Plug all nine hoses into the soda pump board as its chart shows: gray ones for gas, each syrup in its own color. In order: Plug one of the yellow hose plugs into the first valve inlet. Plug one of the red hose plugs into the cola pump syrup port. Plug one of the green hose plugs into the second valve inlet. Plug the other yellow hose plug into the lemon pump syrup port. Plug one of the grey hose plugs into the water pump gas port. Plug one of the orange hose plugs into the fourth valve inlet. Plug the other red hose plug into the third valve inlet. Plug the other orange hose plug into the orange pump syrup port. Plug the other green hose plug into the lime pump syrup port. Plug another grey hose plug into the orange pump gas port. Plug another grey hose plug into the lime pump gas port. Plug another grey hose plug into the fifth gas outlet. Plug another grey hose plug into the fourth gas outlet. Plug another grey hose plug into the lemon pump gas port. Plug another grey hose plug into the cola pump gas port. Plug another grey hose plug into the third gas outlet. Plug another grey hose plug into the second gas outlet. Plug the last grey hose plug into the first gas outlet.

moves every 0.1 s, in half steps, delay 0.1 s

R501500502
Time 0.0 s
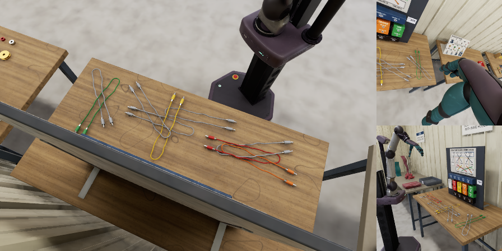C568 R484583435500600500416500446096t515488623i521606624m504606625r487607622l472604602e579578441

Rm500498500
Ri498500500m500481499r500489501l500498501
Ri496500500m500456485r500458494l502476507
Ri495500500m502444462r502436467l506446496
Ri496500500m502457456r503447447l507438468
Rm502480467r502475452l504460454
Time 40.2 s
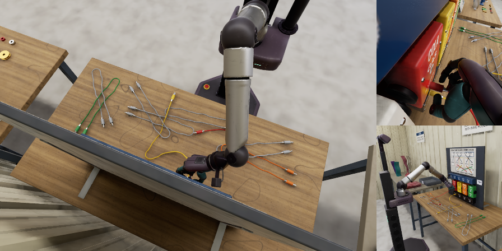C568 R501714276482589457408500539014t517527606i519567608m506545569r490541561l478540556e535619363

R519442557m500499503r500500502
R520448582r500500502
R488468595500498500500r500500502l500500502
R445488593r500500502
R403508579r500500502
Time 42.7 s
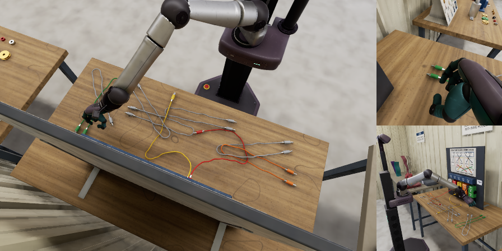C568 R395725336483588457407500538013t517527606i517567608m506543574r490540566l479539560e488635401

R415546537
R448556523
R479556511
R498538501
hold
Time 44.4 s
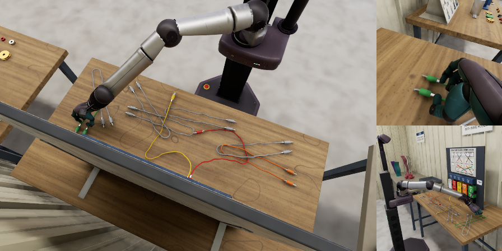C568 R378738342482588456407500537013t517527606i517567608m506543574r490541566l479539560e482659404

R499536468499482498500
R498538471500482500500
R499536484
R501530494
R504520500
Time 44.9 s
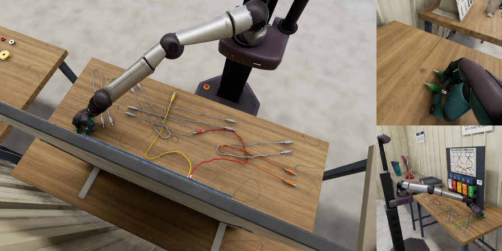C568 R378745336489588455403501526013t517527606i517567608m506543574r490540566l479539560e484674400

R509512499
R512508497
R511506498
R509504499
R506502501
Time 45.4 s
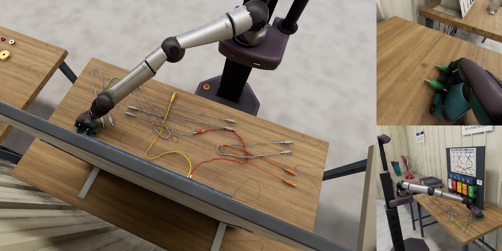C568 R379749336488588455403501526013t517527606i517567608m506543574r490540566l479539560e484676399

hold
hold
hold
Rt500505501i500495500
hold
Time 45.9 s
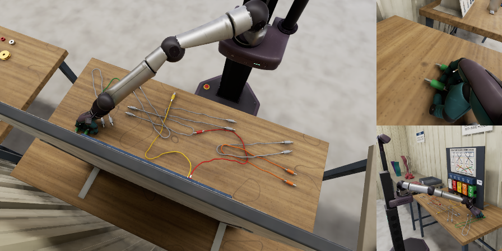C568 R379750336488588455403501526013t517527606i517567608m506543574r490541566l479539560e484676399

Ri501495500
R503498501t500502500i501494500
Ri501494500
Rt500502499i500494499
Rt500500499i500498499
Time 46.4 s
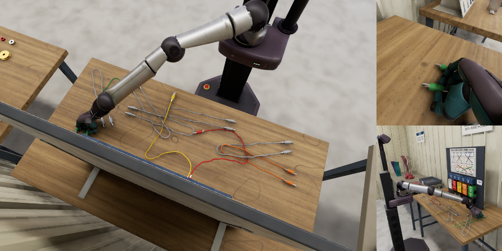C568 R379750336488588455403501526004t517532607i518560609m506543574r490540566l479539560e484676399

Rt501504497i501495497m500500498r500500498l500501498
Rt501509495i502492494m500500497r500500497l501500497
Rt501510495i502491494m500500497
Rt500507497i501492496m500500497r500500497l501501497
Rt500503499i500495499m500500497r500500497l501500497
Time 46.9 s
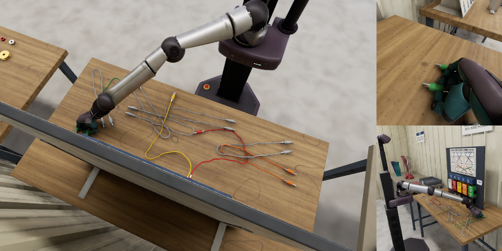C568 R379750336488588455403501526002t518533605i519558607m506543571r490540563l479539557e484676399

Rm500500497
Rm500500497r500500497l500500498
Ri501494497m500500497l500500498
hold
R503494501t500505497i501493496m500500497r500501498l500501498
R503478501t500508496i502490495m500501498
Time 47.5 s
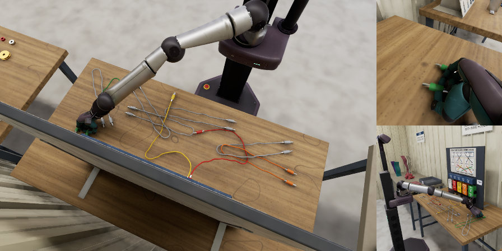C568 R379750336488588455403501526002t518533606i518558608m506543566r490540559l479540553e484676399

R503456501m500501498
R504426502t501509496i502489494r499501499l500501499
R509408504m500501499
R529392508500502500500e497366530
R550384516502504499500r500501499
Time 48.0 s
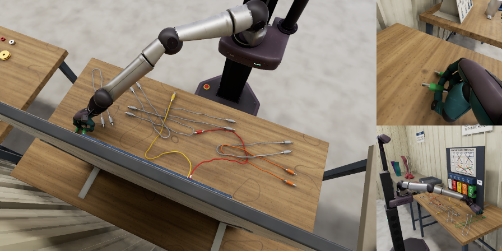C568 R379739336488588454403500526002t518534606i518558608m506545563r490542557l478541551e482665402

R570382525502506499500t501511495i502488494
R581388527502506499500t501513493i503487492r500501499
R594402514502506499500t501515492i503485491
R606418500502506499500t502517491i504483489
R619444482502506499500t502519489i504481487
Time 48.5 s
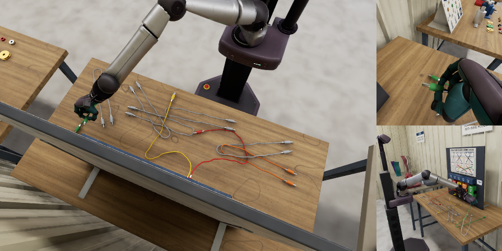C568 R393715340486588455405500530002t517534606i518557608m506545563r490543556l478541551e488630408

R627468465t503521488i504480486
R631488453501504497500e569434452
R631498446501504497500t503521487e568448446
R630504444502506499500e563460446
R629506445502506499500
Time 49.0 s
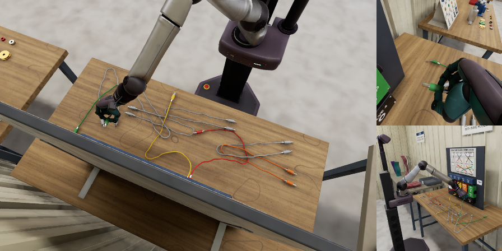C568 R421708333485589456406501534002t517534606i519557608m506545563r490543556l478541551e503610401

R627510446500506500500t503519489i504482488m500500499
R626518449t503520488i504481487
R625528450500504500500t502516491i503485490l500501499
R622540450502506499500t501511494i502489494m500500499r500501499
R618550452502506499500t501509495i502490495
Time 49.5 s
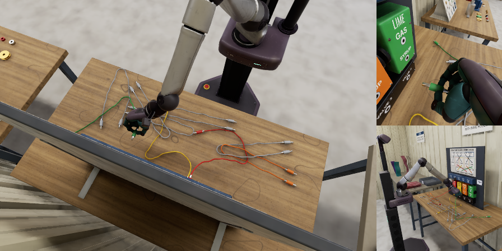C568 R449711321483589457408500538002t517534606i518557608m506545562r490543556l478542551e515605390

R614560452502506499500
R608564451m500500501
R600564445500504500500
R570560435500504500500
R538554424
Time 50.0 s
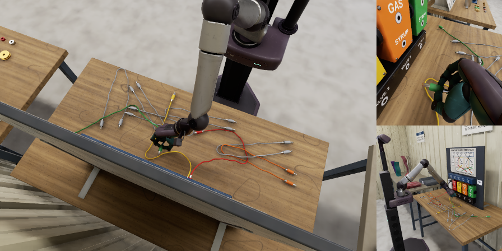C568 R474724309481589459409500542003t517534607i519557608m506545562r490544555l478542550e522611376

R505542429
R491530440
R488516465t502511494i502489493r500500501l500499501
Rt502510495i502490494
hold
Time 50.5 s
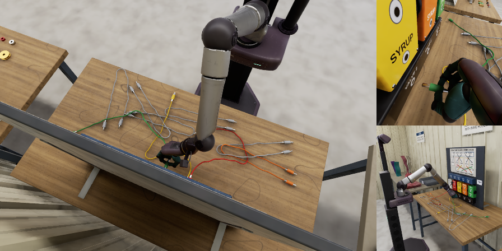C568 R477733295481589459410500543003t517534607i519557608m506545563r490543555l478542550e522624366

hold
hold
R498498501
hold
hold
hold
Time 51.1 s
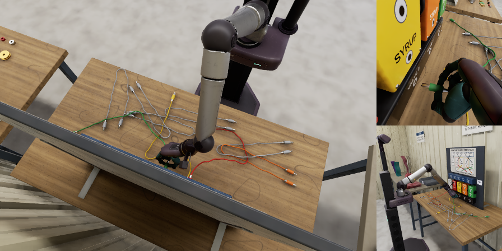C568 R477733294481589459410500543003t518533607i520557608m506545563r490543556l478541551e522625366

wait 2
R498500497502508499500
R497500492505512497500
R497500488507512496500
R495498489508506495500
R495496489
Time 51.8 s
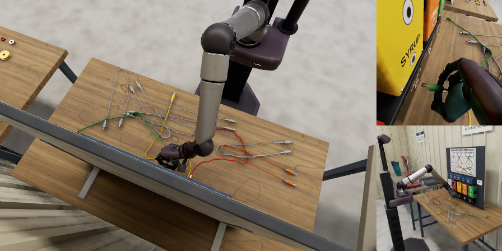C568 R476734293480590462412500548003t518533607i520557608m506545563r490543556l478541551e521627365

R494496490
R496500490
R497498492
R498498497
hold
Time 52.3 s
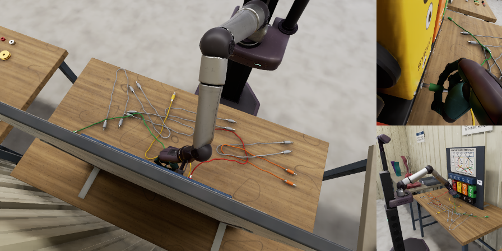C568 R475734290481592465413501548003t518533607i520557608m506545563r490543556l478541551e521630364

hold
hold
hold
R498500501
R497500502
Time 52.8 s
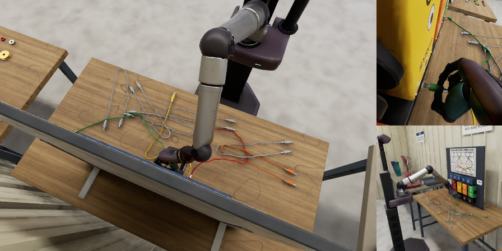C568 R475733290481592465412501548003t517534607i520557608m506545563r490543556l478541551e521630364

hold
hold
R499498503
Rt504511494i501489493
Rt504513493i501487492
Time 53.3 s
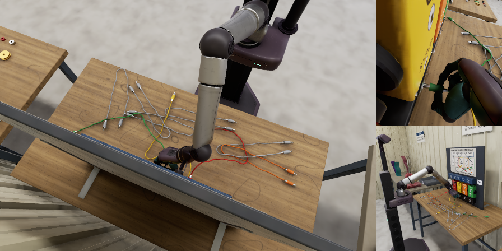C568 R475734290481592465412501548003t517533607i520557608m506545563r490543556l478541551e521630364

R498498501t503510495i500490494
R499498498
R498498497498500501500t503512493i501488493
R497496495495500503500t504515492i502486492
R495496492493500504500t504517490i502485490
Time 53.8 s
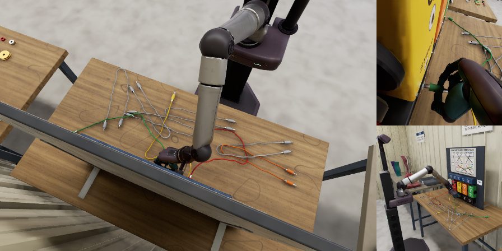C568 R475734290481592464412501548003t517533607i519557608m506545563r490543556l478541551e521630364

R495494489492502505500t505519489i504483489
R493494485492502505500t505521488i504482488
R495494484t505521487i504481487
R493494485
R494496483
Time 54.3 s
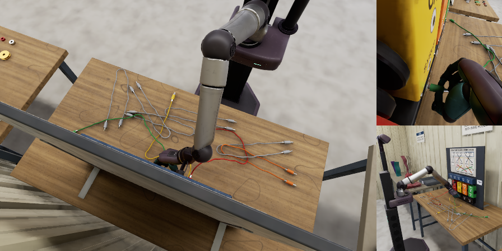C568 R474733288478589460413500549002t516534607i518557608m506545563r490543556l478541551e522631363

R494496483
hold
hold
hold
R496496498t504520487
R496498505
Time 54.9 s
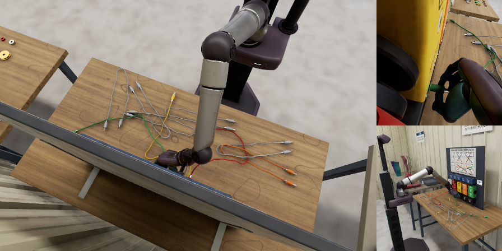C568 R473733286477589460413500549002t516534606i518557608m506545563r490543556l478541551e522632362

R498498508
R498498508
hold
hold
Rt503516491i503485491
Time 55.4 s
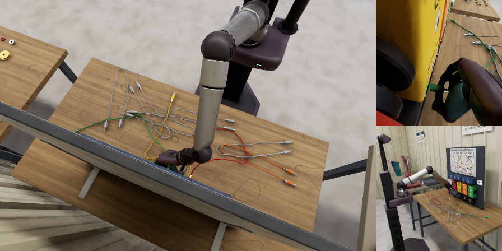C568 R473733287477589459413500548002t516534607i518557608m506545563r490543556l478541551e522631362

Rt501506497i501494497
R499500506t500499500i500501500
R499500506t500497500i499503500
Rt500495500i500505500
Rt500492499i499510499m500499505r500498503l501499504
Rt500492500i499508500m500498507r500499503l501499503
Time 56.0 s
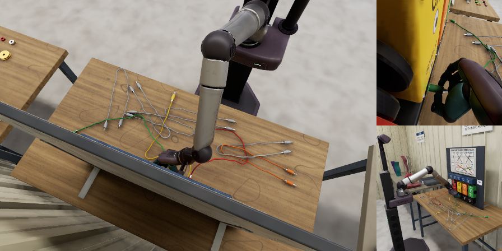C568 R473733287477589460413500549007t516530607i518560608m506545563r490543556l478541551e522631363

Rt501497500i499504500m500499508r500498506l501498506
R502494503t501502500m500500506r500499503l500500503
R507474515500506500500m500500505l500500503
R512452530500514500500r500500502l500500502
R521444548500536500500
